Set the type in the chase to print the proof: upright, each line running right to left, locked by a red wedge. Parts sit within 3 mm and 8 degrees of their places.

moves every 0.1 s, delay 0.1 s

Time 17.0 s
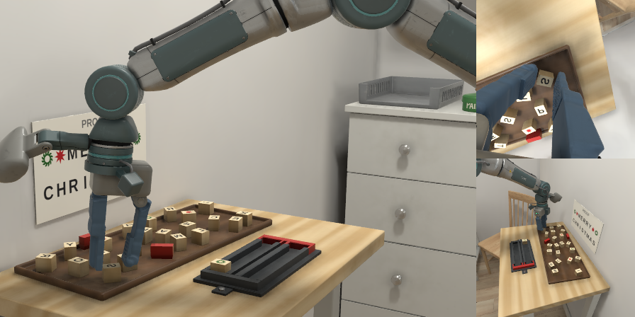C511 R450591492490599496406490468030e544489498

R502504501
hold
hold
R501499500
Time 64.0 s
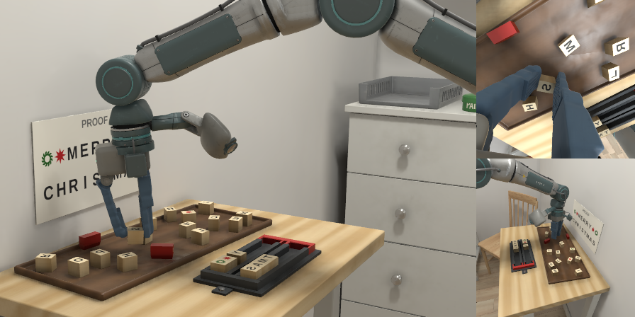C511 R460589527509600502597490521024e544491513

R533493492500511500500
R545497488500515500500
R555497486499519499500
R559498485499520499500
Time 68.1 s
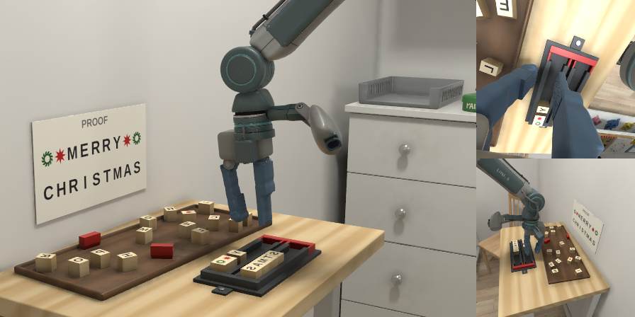C511 R509584536510599494589488455030e573459517

R477499563501497501500
R477499563501497501500
R477500564501498501500
R477501563502498501500
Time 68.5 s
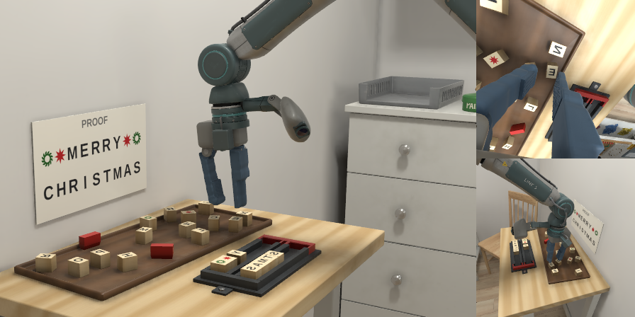C511 R498584562510599494590488459030e566469530

R480503556502498501500
R483504546501498501500
R488504532
R492504519501499501500
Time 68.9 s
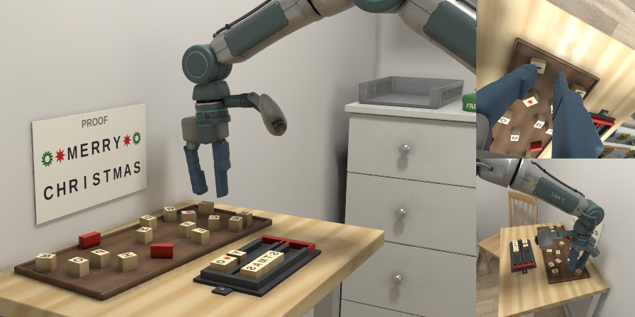C511 R490586585510599494592489461030e560483543

R497502508
hold
R500499499
hold
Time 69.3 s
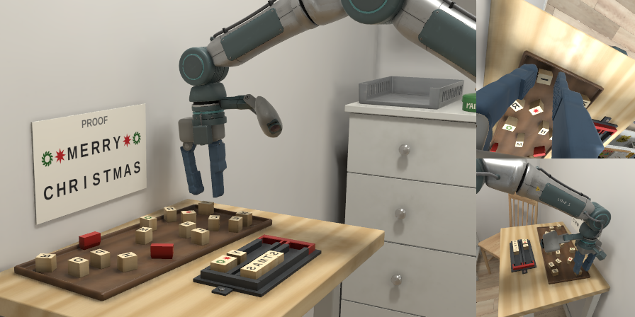C511 R488587588509599495592490462030e558487546

hold
hold
R501499498
hold
hold
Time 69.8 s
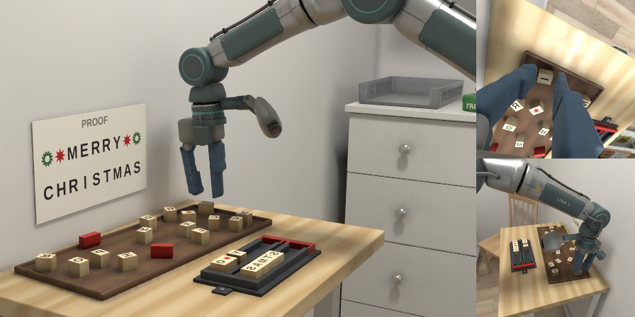C511 R488587588509599495592490462030e558487545

hold
R501504499
R501509499
R501512499
R501511499
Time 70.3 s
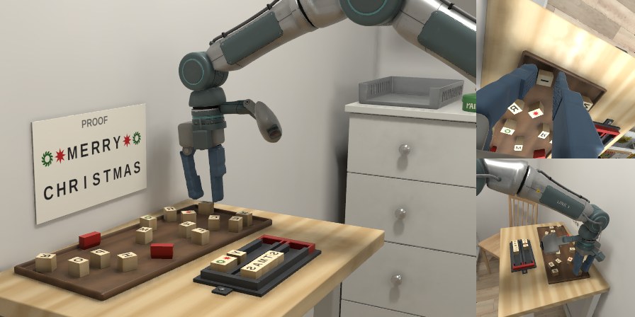C511 R488590588509599495592490462030e558488546

R501508499
R501505499
hold
hold
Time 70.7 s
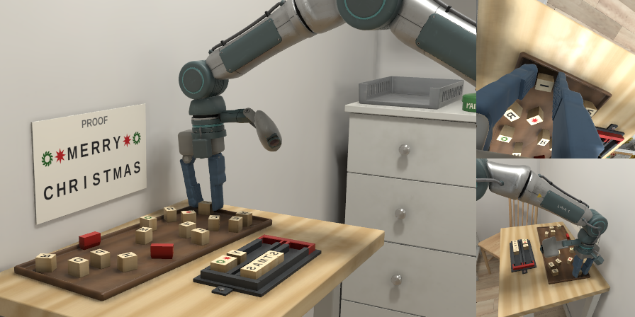C511 R488593588509599495592490462030e557490546

hold
R500498499501500500485
hold
R501499499
hold
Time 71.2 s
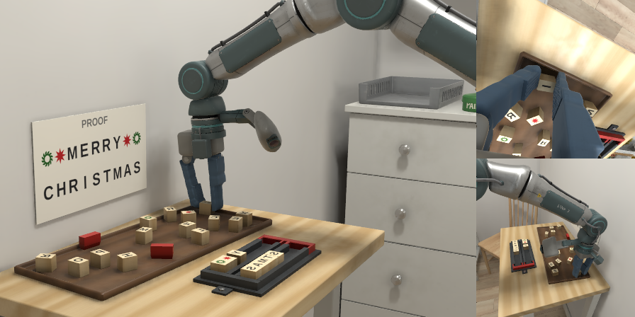C511 R488594588509600496592490462025e557489546

R501494500
R501484500
R502477497
R504476493
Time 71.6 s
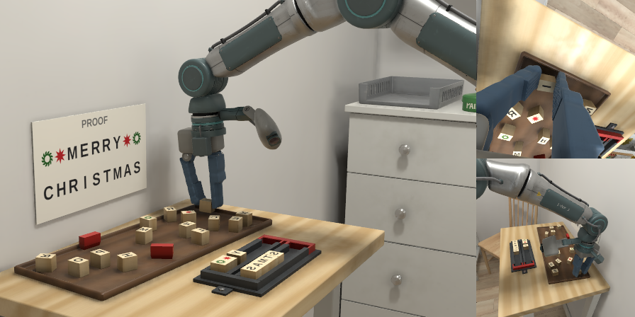C511 R488591588509600496592490462024e557488545

R507483485499501500500
R512490474
R518496460500501499500
R523497448500502499500
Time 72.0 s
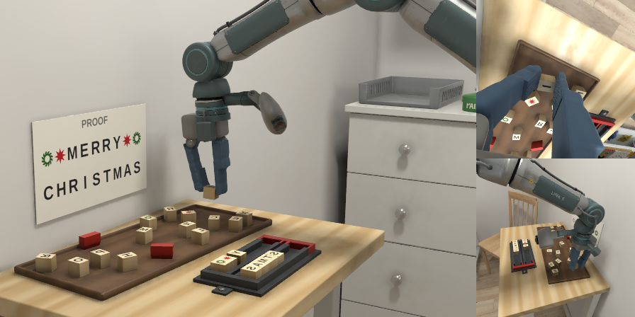C511 R491584582509600495591490461024e561481542

R526498441499503499500
R527499440
R527499440499502499500
R527498440499503499500
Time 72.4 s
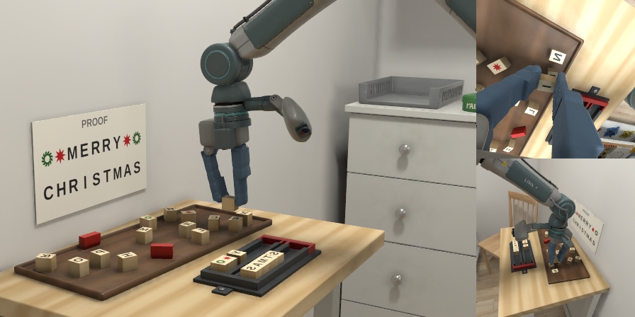C511 R501584559509599496590490458024e568467529

R527499440499503499500
R527500440499502499500
R525501444498502499500
R522501451498502499500
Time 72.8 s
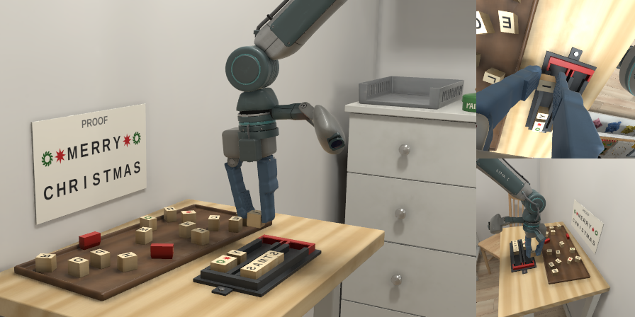C511 R511584537510599495589489455024e575457517

R517502462
R511504474499501499500
R507503486
R503501495
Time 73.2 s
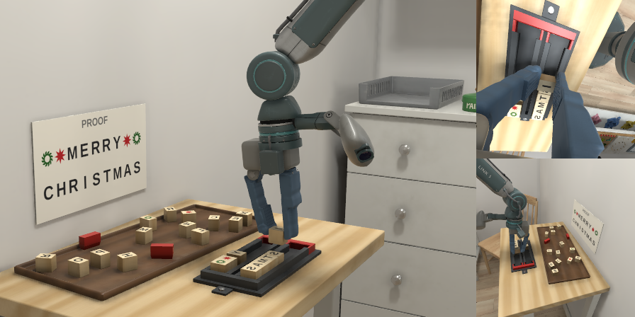C511 R520586517511599494587488453024e579454509

hold
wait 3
R501499501
hold
hold
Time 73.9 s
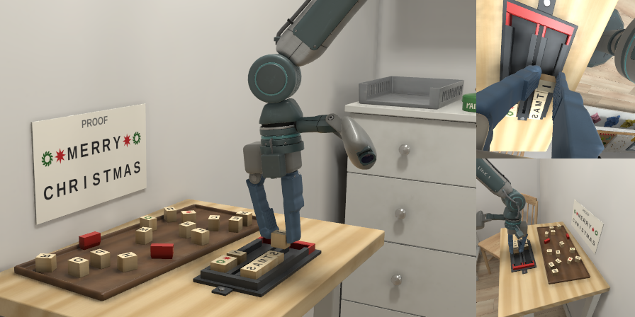C511 R521586516511599494587487453024e579454509

hold
R501504500
R501510500
R501512500
R501510500
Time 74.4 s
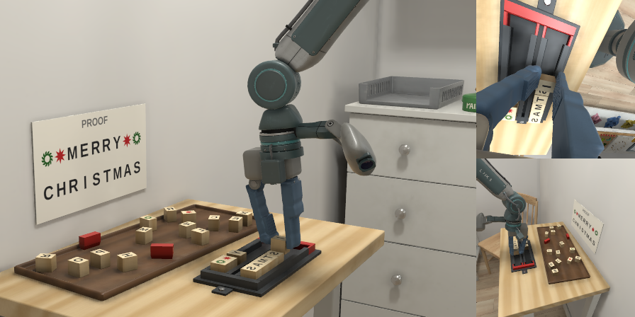C511 R521589516511599494587487453024e578455509

R501508500
R501506500
R501503500
hold
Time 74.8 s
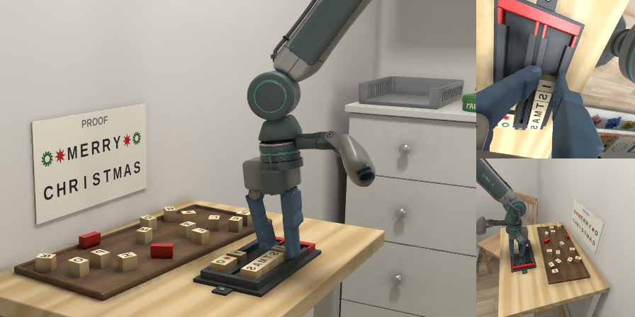C511 R521593516511599494587487453024e575457510

hold
R501500500500500500510
R501500500500500500506
hold
hold
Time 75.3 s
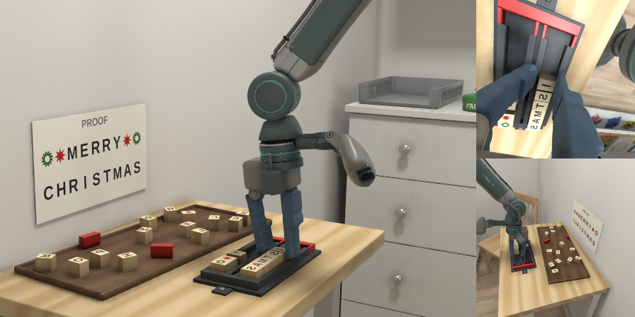C511 R521593516511599493587487453032e575457510

R501495500
R501485500
R499477502500498501500
R497477505500495501500
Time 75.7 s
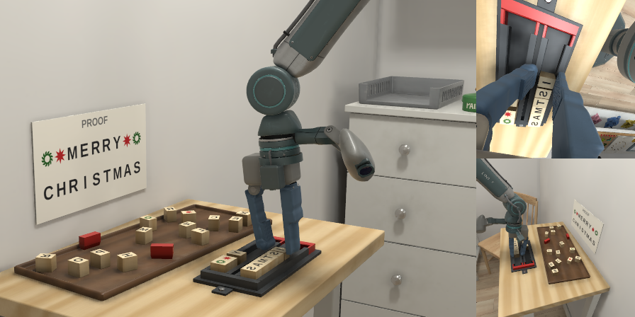C511 R521589516511599493587487453030e576456510

R489485513500488501500
R478492522500478502500
R468498533500467503500
R457500543500457503500
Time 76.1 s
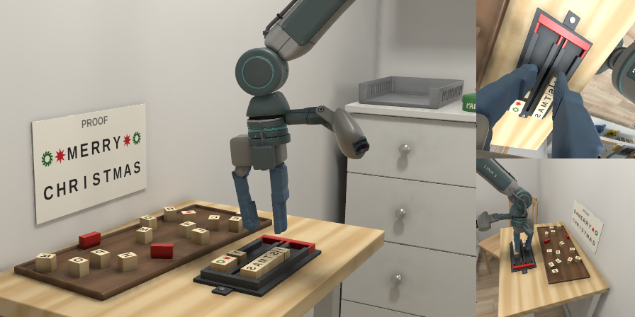C511 R514584523510599495596489475030e577455511

R450500549501451502500
R447500551502449502500
R450501547502452501500
R456503541502458501500
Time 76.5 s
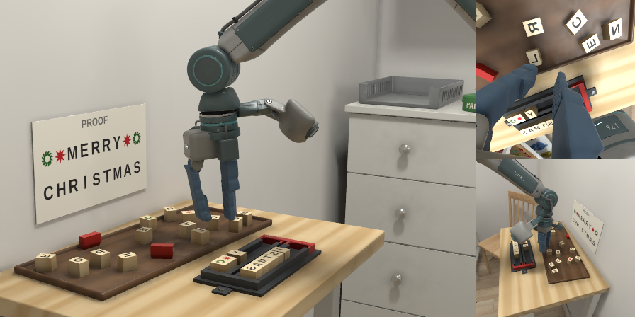C511 R492585543508600502589492544030e565466519

R466504531502467501500
R477504521502478501500
R487503511502488501500
hold
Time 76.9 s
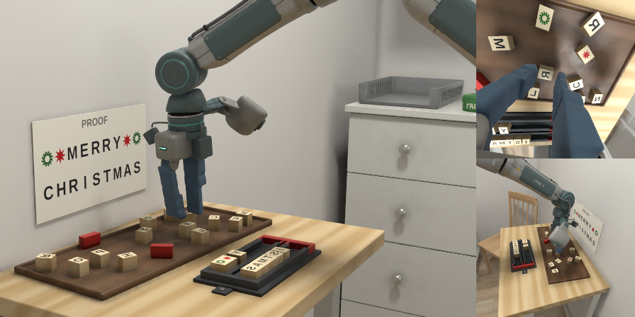C511 R479587554507600507563491577030e556477524

hold
hold
R501499500
R500500500500500500500
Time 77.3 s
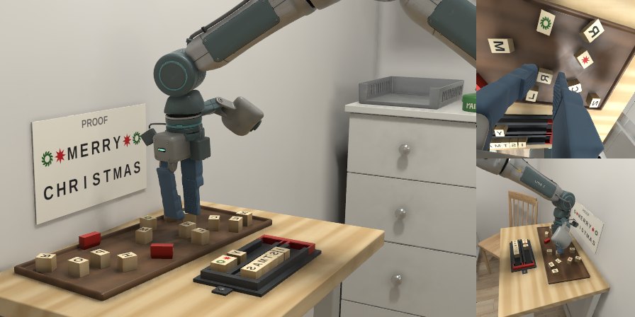C511 R478587555506600508561490578030e555478525

R501504500
R501509500
R501512500
R501511500
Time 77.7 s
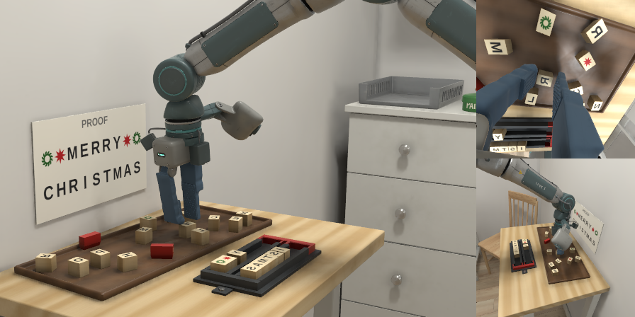C511 R478590555506600508561490578030e554479525

R501508500
R501504500
R501501500
hold
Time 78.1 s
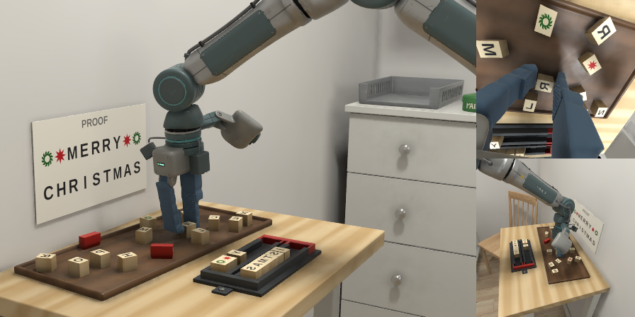C511 R478593555506600508561490578030e553481525

hold
R501499500500500500485
hold
hold
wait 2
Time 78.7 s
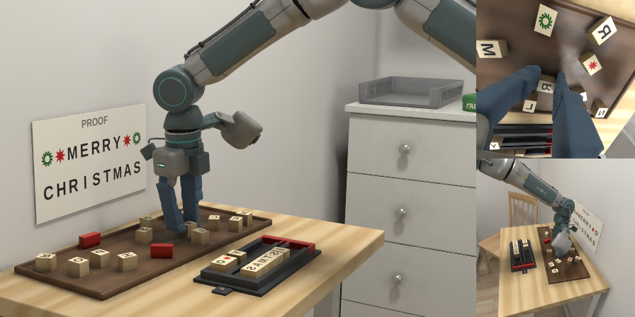C511 R478594555506600508561490578025e553481525

hold
R501497499
R501489499
R501480499
R503476497500503501500
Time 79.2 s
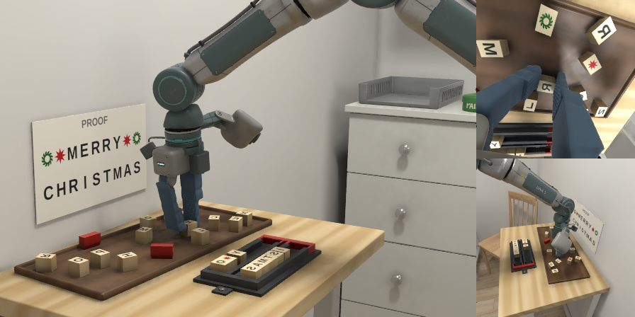C511 R478592555506600508561490578024e553481525

R507479493499508501500
R514486485499517501500
R521493475499527500500
R529497464499539500500
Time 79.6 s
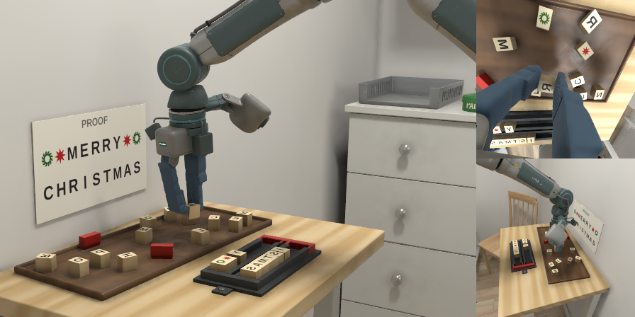C511 R479585553505600507568491573024e558475523

R535499456498547499500
R537499451498550499500
R536500451498550498500
R532501455499545497500
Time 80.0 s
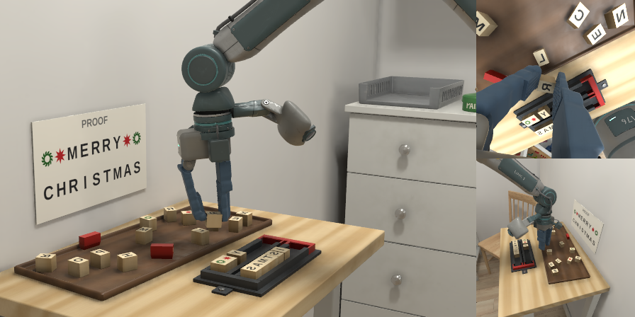C511 R494584534508600501599492513024e565465516

R526503463499538497500
R518503473499527497500
R511503483499517498500
R506501492499508499500
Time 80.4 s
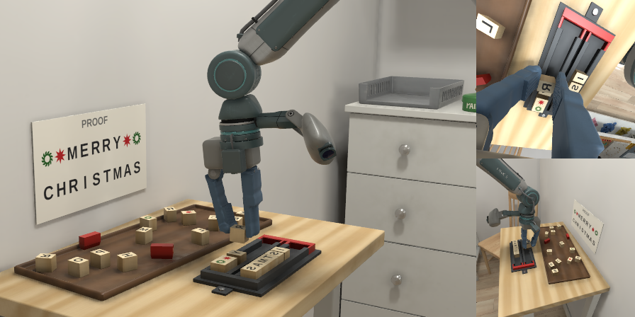C511 R505585519510599495590489459024e570460510

hold
R501499501499500500500
R501499501
hold
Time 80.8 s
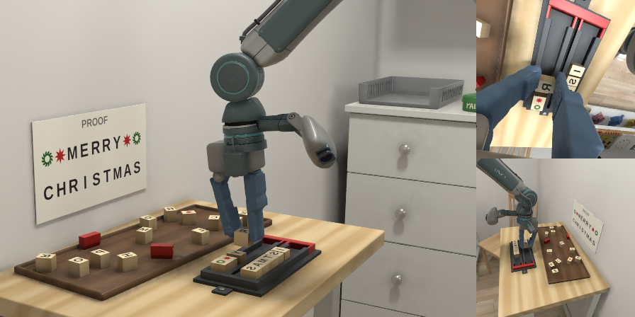C511 R506586517511599494587487453024e570460510

R501499500
R501504500
R501510500
R501512500
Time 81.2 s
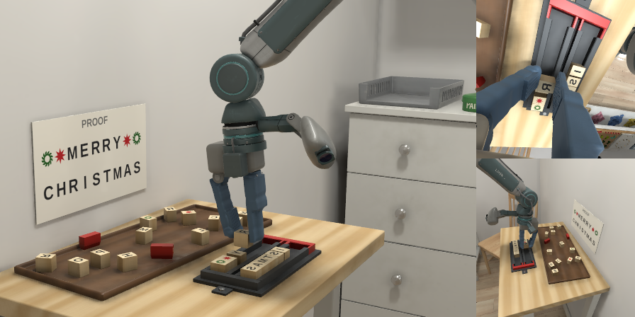C511 R506587517511599493587487453024e570460510

R501510500
R501508500
R501505499
R499502497
